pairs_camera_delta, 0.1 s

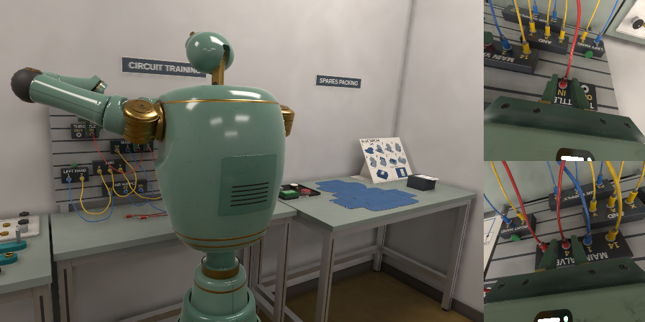R -441 -56 1427, -29 72 62, -86 9 -50, 26. L -596 -112 1321, -31 74 60, -86 5 -50, 26. Base. Camera 523, 5 -98 -20

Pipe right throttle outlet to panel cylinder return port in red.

R: position x=+16 y=-21 z=-11 rotation rx=-0.1 ry=+2.5 rz=+0.5 | L: position x=+9 y=-17 z=-14 rotation rx=-0.3 ry=-2.5 rz=-0.2
